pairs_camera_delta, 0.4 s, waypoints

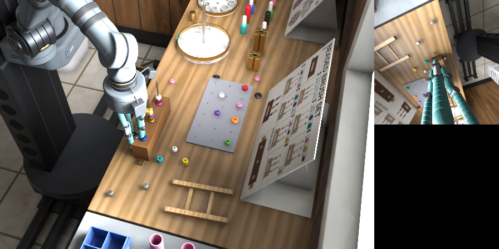R -142 24 1234, 3 63 78, -100 7 -2, 22. Base. Camera 1122, -2 -62 -78

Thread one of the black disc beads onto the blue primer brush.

position x=+13 y=-63 z=-18 rotation rx=+0.4 ry=-0.3 rz=+0.3 grip=-3
